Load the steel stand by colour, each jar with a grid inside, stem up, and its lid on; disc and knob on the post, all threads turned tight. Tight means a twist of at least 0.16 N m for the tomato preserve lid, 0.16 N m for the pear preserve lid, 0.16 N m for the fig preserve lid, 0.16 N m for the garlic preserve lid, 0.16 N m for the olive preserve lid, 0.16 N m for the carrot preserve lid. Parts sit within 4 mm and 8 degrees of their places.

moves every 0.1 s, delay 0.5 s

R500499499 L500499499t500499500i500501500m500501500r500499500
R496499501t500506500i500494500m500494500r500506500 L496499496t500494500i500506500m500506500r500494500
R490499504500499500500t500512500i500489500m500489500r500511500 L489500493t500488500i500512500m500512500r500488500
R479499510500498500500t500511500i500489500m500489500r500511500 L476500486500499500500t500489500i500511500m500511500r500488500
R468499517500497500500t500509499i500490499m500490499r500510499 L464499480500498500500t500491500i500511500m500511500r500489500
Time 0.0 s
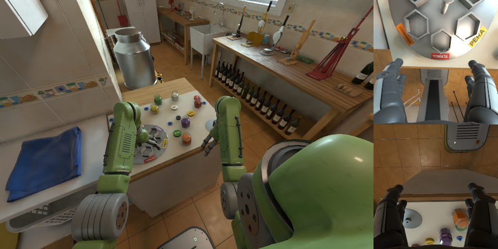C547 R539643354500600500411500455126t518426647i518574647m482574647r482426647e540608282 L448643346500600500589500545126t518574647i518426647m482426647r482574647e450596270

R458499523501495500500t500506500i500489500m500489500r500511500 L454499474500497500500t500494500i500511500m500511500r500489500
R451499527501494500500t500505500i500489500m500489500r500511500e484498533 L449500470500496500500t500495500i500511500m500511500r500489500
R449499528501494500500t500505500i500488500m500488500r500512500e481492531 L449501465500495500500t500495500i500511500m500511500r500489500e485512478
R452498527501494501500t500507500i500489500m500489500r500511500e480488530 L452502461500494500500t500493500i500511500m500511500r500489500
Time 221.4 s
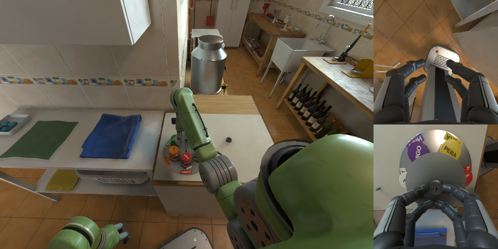C547 R497644368501600500496500400019t518482646i518518646m482500643r482490644e526603300 L436665260500600500567500574040t518528647i518472646m482472646r482528647e466623191

hold
hold
R502498498
hold
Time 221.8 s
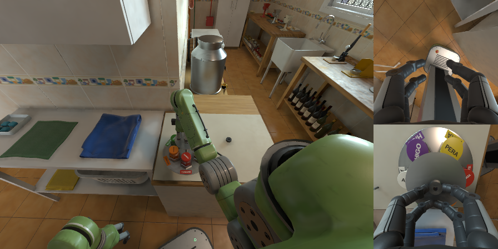C547 R496645368500600500497500400019t518482646i518518646m482500643r482490644e526604300 L436664260500600500567500574040t518528647i518472646m482472646r482528647e465623191

hold
hold
R500500499500500499500
R500502499
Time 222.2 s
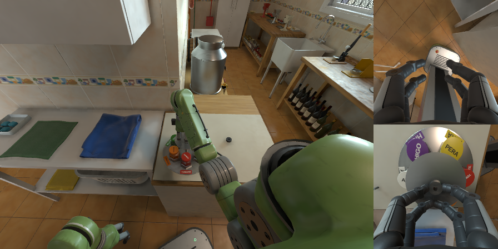C547 R496645368500600500496500400019t518482646i518518646m482500643r482490644e526604300 L436664260500600500567500574040t518528647i518472646m482472646r482528647e465623191

R500504499
R501506499
R501510499
R501512499
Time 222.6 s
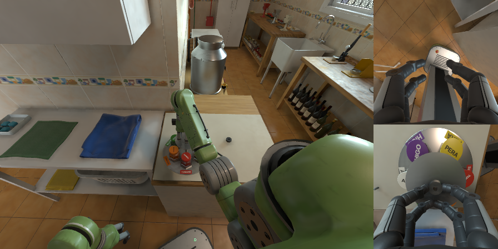C547 R497645368500600500496500400019t518482646i518518646m482500643r482490644e526604300 L436664260500600500567500574040t518528647i518472646m482472646r482528647e465623191

R500513499
R500513499
R500510498
R500504499
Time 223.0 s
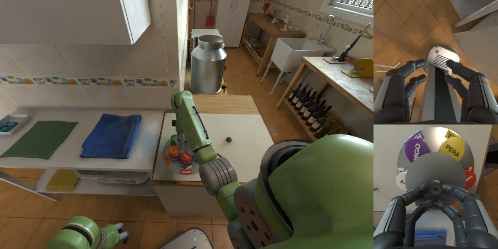C547 R497647368500600500496500400019t518482646i518518646m482500643r482490644e526605300 L436664260500600500567500574040t518528647i518472646m482472646r482528647e465623191

R500500499
hold
hold
Rt500511496i500484494m500488494r500513494
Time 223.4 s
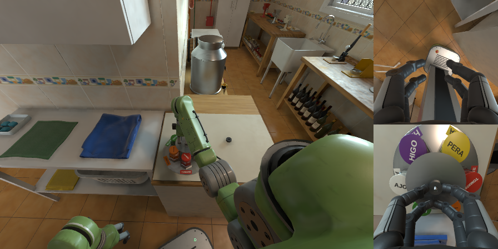C547 R497654368500600500496500400019t518482646i518518646m482500643r482490644e526609299 L436664260500600500567500574040t518528647i518472646m482472646r482528647e465623191

Rt500499500i500499500m500499500r500501500
Ri500501500m500501500r500499500
Rt500499500i500501500m500501500r500499500
Rt500499499i500502499m500502499r500499499
Rt500498500i500502500r500498500
R501498499t500491500i500509500m500515501r500489501
R501495499t500491501i500509501m500523503r500486502
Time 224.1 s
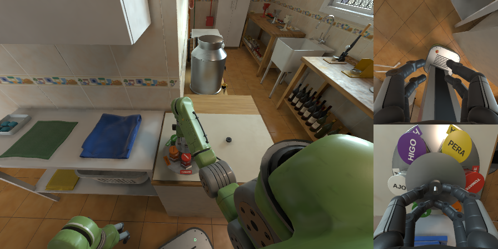C547 R497654368500600500496500400021t518481646i518519646m482501644r482489644e526610299 L436664260500600500567500574040t518528647i518472646m482472646r482528647e465623191

R501489499t500494500i500506500m500521503
R503484499500499500500t500499500i500501500m500513502r500493501
R512480502500498500500m500506501
R524480506500496500500r500498500
R540490510500493500500m500502500
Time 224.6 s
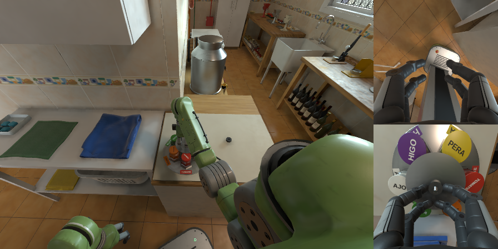C547 R497654368501600500496500400030t518477646i518523646m482506643r482485645e526610299 L436664260500600500567500574040t518528647i518472646m482472646r482528647e465623192

R554504514500489500500r500499500
R561513516500485500500
R563515516500482500500
R563516516500479500500
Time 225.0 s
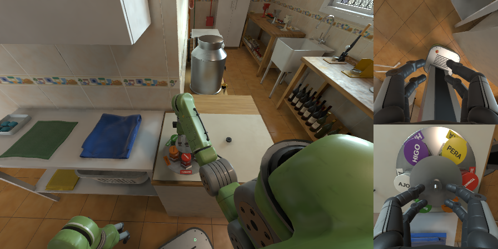C547 R499648368501600500498500400041t518471646i518528646m482526646r482473646e527606300 L436664260500600500567500574040t518528647i518472646m482472646r482528647e465623192

R562516516500477499500
R561516517501475499500
R561517516501475499500
R558519515501477499500
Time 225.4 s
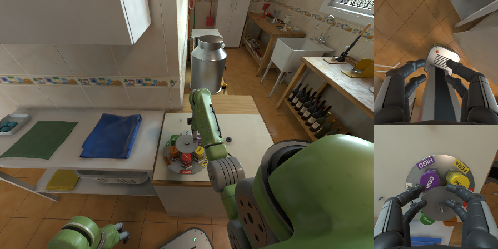C547 R518648374500600500512500401040t518471646i518528646m482528646r482472646e533605301 L436664260500600500567500574040t518528647i518472646m482472646r482528647e465623192

R551519514501480500500
R539518510501484500500
R526515506501488499500
R513512503501492499500
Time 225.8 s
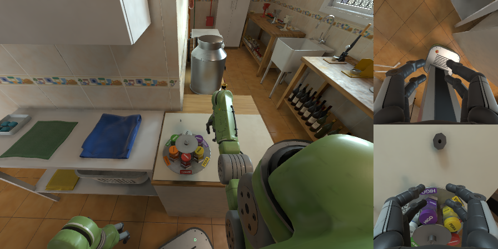C547 R544655381500600499543499410040t518471646i518528646m482528646r482472646e541605305 L436664260500600500567500574040t518528647i518472646m482472646r482528647e465623192

R504509501501495499500
R500505499
hold
hold
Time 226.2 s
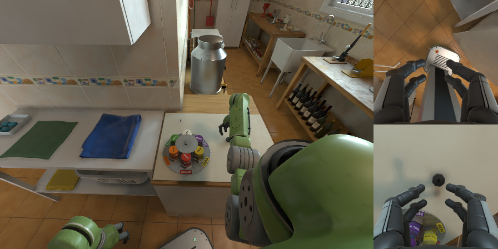C547 R565663387499600499567500426040t518471646i518528646m482528646r482472646e549604312 L436664260500600500567500574040t518528647i518472646m482472646r482528647e465623191

hold
hold
hold
R499499499
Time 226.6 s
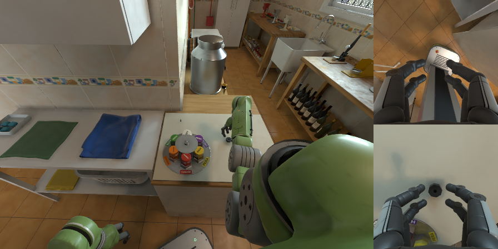C547 R569668388500600500573500432040t518471646i518528646m482528646r482472646e551606313 L436664260500600500567500574040t518528647i518472646m482472646r482528647e465623191

hold
R499499499
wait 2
R499499499500503500500
R499499499500507500500
R499500499500512500500e500498500 Le500501500
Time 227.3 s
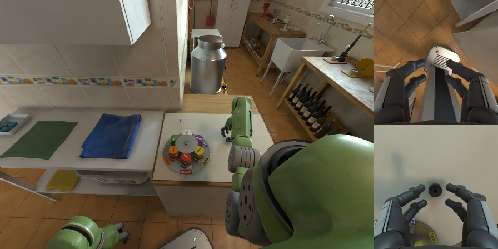C547 R568668388500600500573500432040t518471646i518528646m482528646r482472646e551606313 L436664260500600500567500574040t518528647i518472646m482472646r482528647e465623191

R499500499500516500500
R499500498500515500500
R499500498500510500500
R499500499500505500500
hold
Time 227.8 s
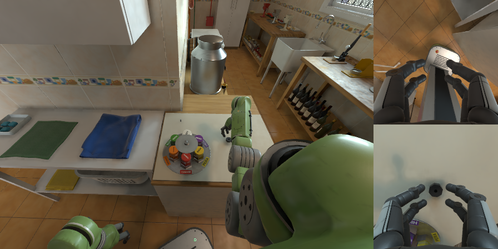C547 R568668388500600500568500427040t518471646i518528646m482528646r482472646e551606313 L436664260500600500567500574040t518528647i518472646m482472646r482528647e465623191

R500499499
R500499498
Rt500502500i500498500m500497500r500502500
R500502498501500500500t500505500i500496500m500495500r500504500
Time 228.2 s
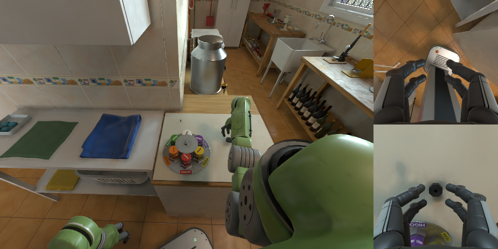C547 R568669388500600499554499416040t518471646i518528646m482528646r482472646e551606313 L436664260500600500567500574040t518528647i518472646m482472646r482528647e465623192

R500507498i500496500r500504500
R500512498t500504500i500496500m500495500r500504500
R500514499t500504500i500496500m500495500r500504500
R500512499t500504500i500496500m500495500r500504500
R500507499t500504500i500496500m500495500r500504500
R500502499t500504500i500496500m500495500r500504500
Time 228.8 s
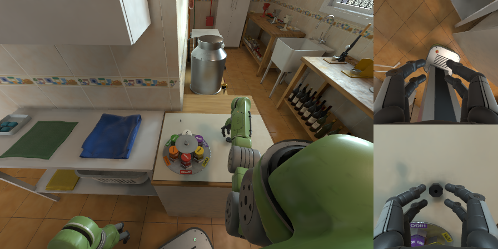C547 R568670388500600500554500416035t518475646i518526646m482525646r482475646e551607313 L436664260500600500567500574040t518528647i518472646m482472646r482528647e465623191

Rt500504500i500496500m500495500r500504500
Rt500504500i500496500m500495500r500504500
Rt500504500i500496500m500495500r500504500
Rt500502500i500496500m500498500r500504500
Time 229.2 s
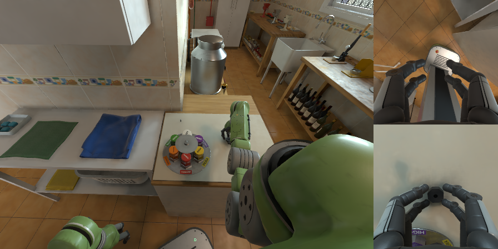C547 R568675388500600500554500416025t518480646i518521646m482520646r482479646e551609313 L436664260500600500567500574040t518528647i518472646m482472646r482528647e465623191

Rt500499500i500496500m500501500r500501500
Rt500502499i500498499m500496498r500503499
Rt500508497i500491496m500487495r500510496
R499498499t500514495i500485493m500481492r500517493
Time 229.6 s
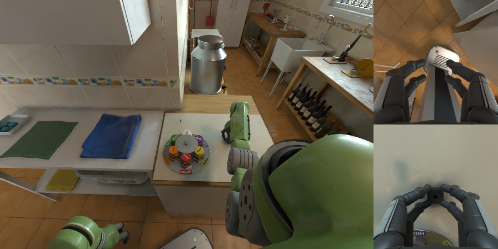C547 R568675388500600500554500416016t518484646i518517646m482514647r482484646e551609313 L436664260500600500567500574040t518528647i518472646m482472646r482528647e465623192

R498492498t500514494i500482492m500480491r500519491
R494483497500498500500m500482492r500518492
R480473493500493500500
R464468488500486500500r500516493
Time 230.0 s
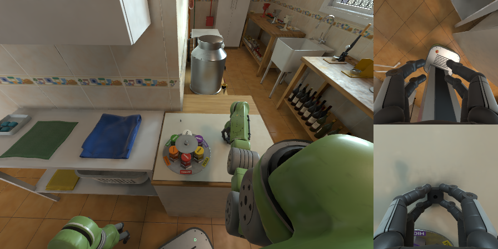C547 R568675388500600500554500416013t519485646i518514646m482514646r482485647e551609313 L436665260500600500567500574040t518528647i518472646m482472646r482528647e465623192

R451466484500476500500
R442468481500467500500
R438473480499458500500e479493482
R436476479499452500500e480499486
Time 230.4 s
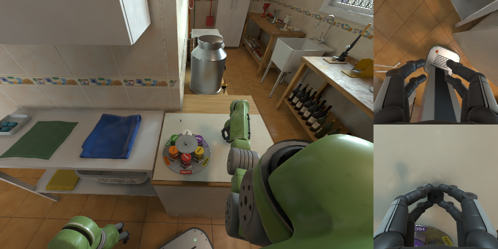C547 R566671387500600500555500417009t520488646i518513645m482511646r482487645e550608312 L436664260500600500567500574040t518528647i518472646m482472646r482528647e465623191

R436477480499449501500e480502489
R437477480499449501500e481500492
R439478481499450501500e482496494
R442480482499452500500e482493496
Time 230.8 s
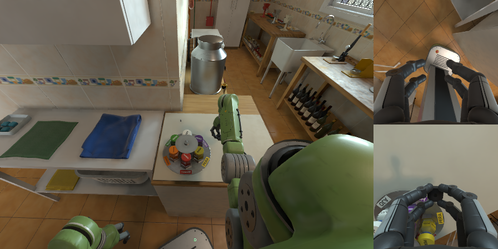C547 R546658381501600501582500443007t520489645i518512645m482509645r482488645e543605305 L436665260500600500567500574040t518528647i518472646m482472646r482528647e465623192

R453485485499458500500e485493498
R466490488499466501500
R480496493499477501500
R490500496500486501500
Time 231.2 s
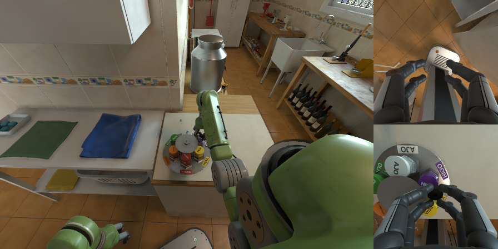C547 R520648373500600501599499510007t520489645i518512645m482509646r482488645e535604299 L436664260500600500567500574040t518528647i518472646m482472646r482528647e465623192

R497501498t499508496i500486494m500487493r500514494
Rt499506498i500489496m500490495r500511496
R500500499500500500500
hold
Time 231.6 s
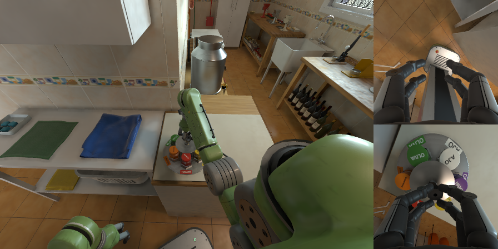C547 R503644368500600500579500561007t520489645i518512645m482509646r482488645e529602298 L436665260500600500567500574040t518528647i518472646m482472646r482528647e466623192

R501500499
R506497501
R514495503
R530499508500502500500
